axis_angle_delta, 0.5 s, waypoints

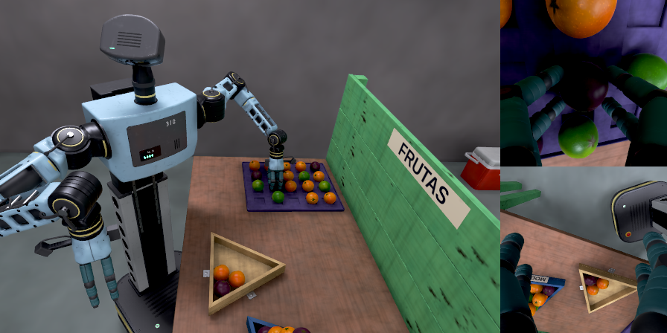R 402 -317 324, 0 0 -100, -96 29 0, 112, tips 19 -66 131, 19 66 131, -19 66 131, -19 -66 131. L 211 496 43, 21 -12 -97, 77 -60 23, 38, tips 19 27 132, 19 -26 131, -19 -27 131, -19 28 131. Base. Camera 891 -398 928, -56 59 -58, 68 73 8

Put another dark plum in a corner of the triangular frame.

right position: 0.0 0.0 0.0
left position: 0.4 -0.6 3.5; rotation: 0.52 0.85 0.00 0.3; gripper: 2.1; thumb: 0.0 -0.6 -0.2; index: 0.0 0.8 -0.2; middle: 0.0 0.9 -0.2; ring: 0.0 -0.8 -0.2
base: 0.0 0.0 0.0
